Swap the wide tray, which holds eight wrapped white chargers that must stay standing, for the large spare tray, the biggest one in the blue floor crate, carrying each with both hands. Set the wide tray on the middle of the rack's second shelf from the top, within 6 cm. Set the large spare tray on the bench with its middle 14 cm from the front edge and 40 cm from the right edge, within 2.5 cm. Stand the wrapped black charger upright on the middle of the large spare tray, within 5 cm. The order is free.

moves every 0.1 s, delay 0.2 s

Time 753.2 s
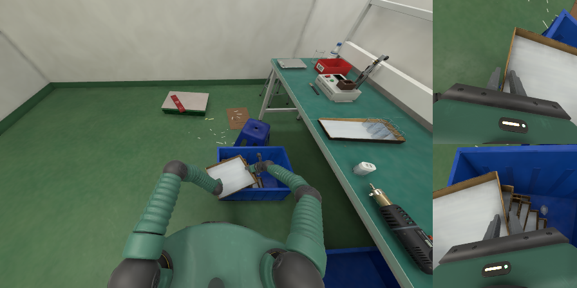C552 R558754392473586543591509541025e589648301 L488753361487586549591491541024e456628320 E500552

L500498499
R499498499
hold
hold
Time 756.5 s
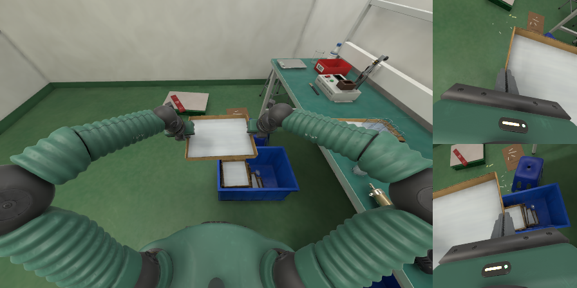C552 R540631374491586551600508505003e582556272 L463632371506587549599491505002e423550270 E500552

R495480496499501500500 L495479502501501500500
R498490498 L498489502
hold
hold
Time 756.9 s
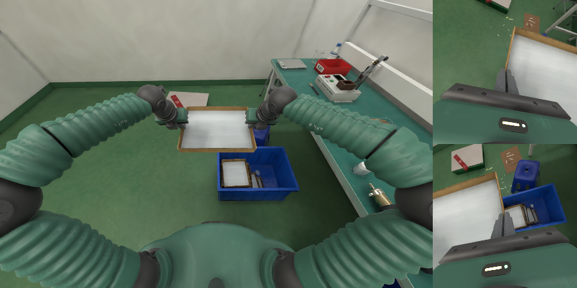C552 R536616372493586551600508500003e579553269 L459617372508587549600491500002e420551268 E500552

hold
B500500499
B496498490
B489496475
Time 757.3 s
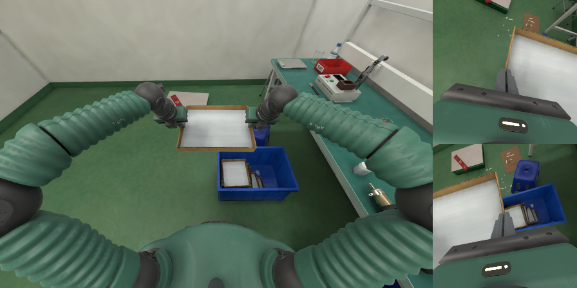C552 R536615372493586551600509499003e578553268 L459615372509587549600491499002e420551268 E500552

B481494458
B476492445
B473491438
B472491437
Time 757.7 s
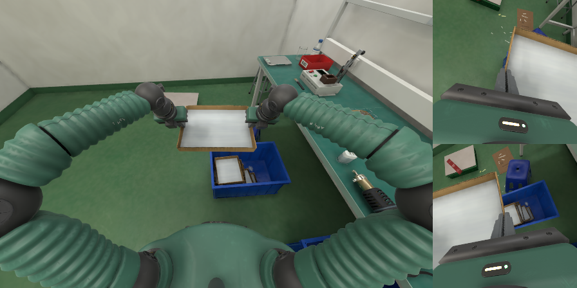C552 R536615371493586550600508499003e579553268 L459615372509587549600490499002e421551267 E500552

B474491442
B479493452
B485495466
B493498483
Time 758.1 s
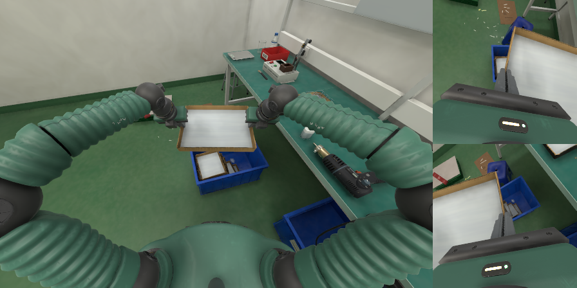C552 R536615372493586551600509499003e578553269 L459615372508587549600491499002e419551268 E500552

B496497489
R497499500 B492493479
B485488462
B480483448
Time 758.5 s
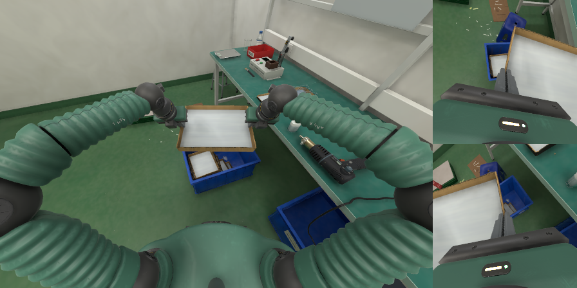C552 R536615372493586551600508499003e579553269 L459616372509587549600490499002e420551267 E500552

B476480440
B475480438
B477483441
B482486451
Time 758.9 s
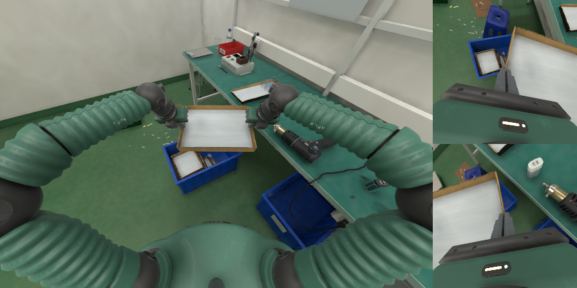C552 R536615372493586551600509499003e577553271 L459615372508587549600491499002e418551267 E500552

B487490466
B494495483
B497496489
B495491478
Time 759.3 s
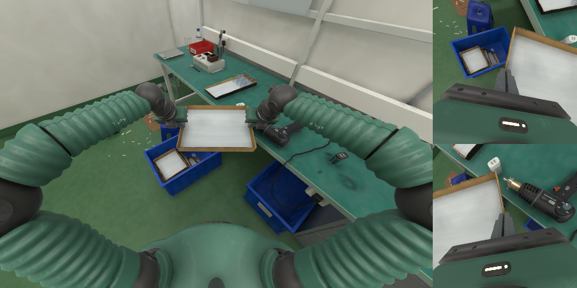C552 R535615372492586551600509499003e577553270 L458615372508587549600491499002e418551268 E500552

B490484461
B486477448
B484473440
B484474438
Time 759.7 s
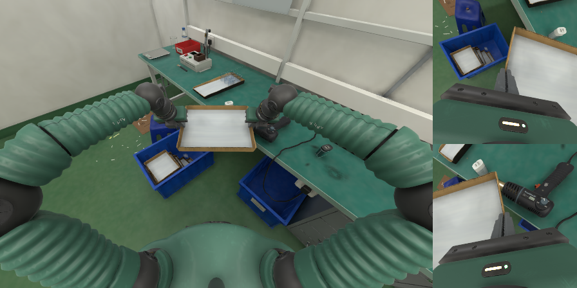C552 R537615372494586550600508499003e581553268 L460616372509587549599490499002e422551268 E500552

B485477442
B488482453
B492488469
B496495486
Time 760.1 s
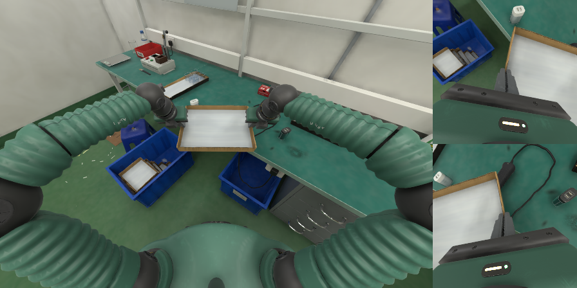C552 R535615372492586551600509499003e576553271 L459615372508587549600491499002e417551267 E500552

B499494488
B499487475
B498478458
B497471445
